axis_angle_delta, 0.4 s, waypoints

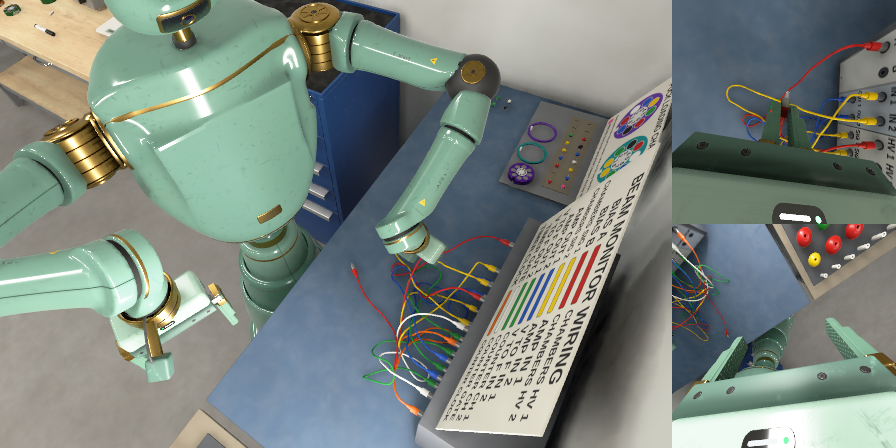R 419 -224 405, 0 0 -100, 0 -100 0, 110. L 392 255 139, -9 46 -88, 98 20 1, 11. Base. Camera 749 -115 993, -52 23 -82, 55 83 -11

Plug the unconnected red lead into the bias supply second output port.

right position: 0.0 0.0 0.0
left position: 1.9 3.3 1.3; rotation: -0.01 0.01 -1.00 25.2; gripper: 0.0
